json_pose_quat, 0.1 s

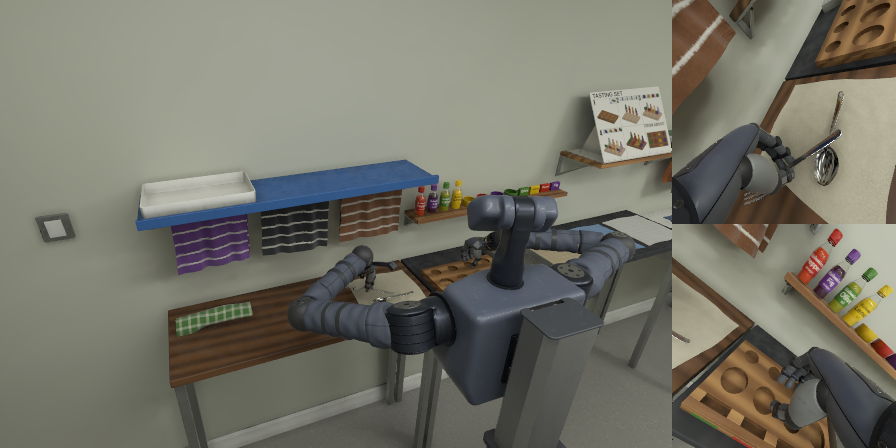R 527 -285 979, 17 1 -98, 98 6 17, 26, tips 16 27 125, 21 67 126, 5 67 125, -13 68 121, -27 70 109. L 590 101 911, 4 5 -100, -82 57 0, 2, tips 15 -39 125, 24 -56 125, 7 -56 125, -10 -42 56, -22 -41 51. Base. Camera -568 616 1816, 84 -29 -45, -32 -95 -1
{"right": {"position": [0.527, -0.285, 0.979], "rotation": [0.061, 0.682, 0.726, 0.062], "gripper": 0.026, "thumb": [0.016, 0.027, 0.125], "index": [0.021, 0.067, 0.126], "middle": [0.005, 0.067, 0.125], "ring": [-0.013, 0.068, 0.121], "little": [-0.027, 0.070, 0.109]}, "left": {"position": [0.590, 0.101, 0.911], "rotation": [0.028, -0.463, 0.886, 0.015], "gripper": 0.002, "thumb": [0.015, -0.039, 0.125], "index": [0.024, -0.056, 0.125], "middle": [0.007, -0.056, 0.125], "ring": [-0.010, -0.042, 0.056], "little": [-0.022, -0.041, 0.051]}, "base": [0.000, 0.000, 0.000]}

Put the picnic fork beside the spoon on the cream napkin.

{"right": {"position": [0.527, -0.285, 0.978], "thumb": [0.015, 0.027, 0.125], "middle": [0.005, 0.068, 0.125]}, "left": {"position": [0.585, 0.082, 0.910], "rotation": [0.026, -0.520, 0.853, 0.017], "gripper": 0.000, "thumb": [0.017, -0.057, 0.118], "index": [0.022, -0.048, 0.122], "middle": [0.005, -0.047, 0.121], "little": [-0.021, -0.041, 0.052]}}
